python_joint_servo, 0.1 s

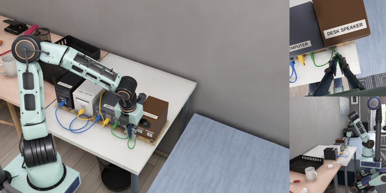R joints 134 -29 78 126 41 62 -79, 325 -210 821, 14 0 -99, 4 -100 1, 10. Torso joints 132. Base. Camera -449 -637 1815, 67 32 -66, 46 -89 4
arm.servo_j([2.340, -0.512, 1.362, 2.204, 0.712, 1.082, -1.378])
arm.gripper.move(0.010)
torso.move(0.132)
base.move(0.000, 0.000, 0.000)

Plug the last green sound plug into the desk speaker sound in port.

arm.servo_j([2.362, -0.511, 1.385, 2.192, 0.715, 1.080, -1.368])
arm.gripper.move(0.000)
